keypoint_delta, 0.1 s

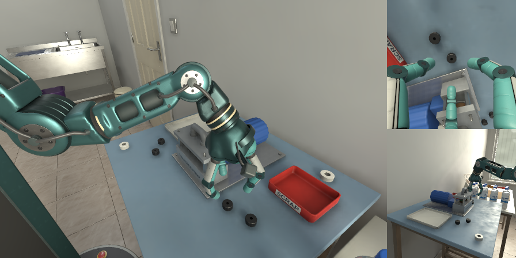R 57 344 318, 1 100 0, -94 1 34, 64, tips 0 -41 153, 35 20 153, -35 20 153. Base. Camera 435, -3 52 85, 100 6 0

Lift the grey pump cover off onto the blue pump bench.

R500476500530500489470500511t500482499i516509499m484509499
